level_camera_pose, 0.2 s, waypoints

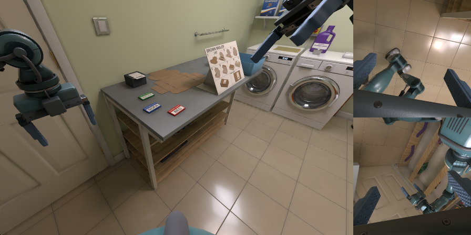R 196 58 303, -64 68 -37, 0 -48 -88, 110. L -300 264 285, -1 100 0, 71 1 70, 110. Base. Head 0 38. Camera 445, 0 61 79, 100 0 0
R549515326436568463500452412110 L425566321499600500571501570110 B500500500 E500500

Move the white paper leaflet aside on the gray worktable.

R549520326436568463500452412110 L425572321
